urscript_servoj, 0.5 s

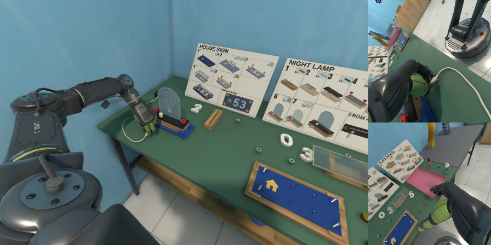R joints 77 114 -36 138 -82 76 -65, 322 -363 1107, 55 52 -65, 47 -84 -27, 96, tips 15 -12 123, 21 106 124, 4 106 125, -13 107 122, -28 104 102. L joints 64 80 -75 69 127 -85 -118, 389 502 802, 17 -1 -99, 14 99 1, 6, tips 25 -37 124, 25 -62 126, 6 -54 124, -10 -43 56, -22 -42 51. Torso joints 328. Base. Head 39 41. Camera 85 53 1305, 59 47 -66, 63 -78 0
servoj([1.3492, 1.9969, -0.6248, 2.4058, -1.4338, 1.3248, -1.1355]) # right
rq_move(0) # right
set_thumb([0.015, -0.012, 0.123]) # right
set_index([0.021, 0.106, 0.124]) # right
set_middle([0.004, 0.106, 0.125]) # right
set_ring([-0.013, 0.107, 0.122]) # right
set_little([-0.028, 0.104, 0.102]) # right
servoj([1.1115, 1.3971, -1.3075, 1.2062, 2.2161, -1.4775, -2.0664]) # left
rq_move(240) # left
set_thumb([0.025, -0.037, 0.124]) # left
set_index([0.025, -0.062, 0.126]) # left
set_middle([0.006, -0.054, 0.124]) # left
set_ring([-0.010, -0.043, 0.056]) # left
set_little([-0.022, -0.042, 0.051]) # left
set_torso([0.328])
set_base([0.000, 0.000, 0.0000])
set_head([0.6776, 0.7211])

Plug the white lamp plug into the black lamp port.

servoj([1.1026, 1.3929, -1.3083, 1.1997, 2.2202, -1.4734, -2.0793]) # left
rq_move(216) # left
set_thumb([0.024, -0.031, 0.124]) # left
set_index([0.025, -0.067, 0.126]) # left
set_middle([0.006, -0.059, 0.125]) # left
set_little([-0.021, -0.042, 0.051]) # left
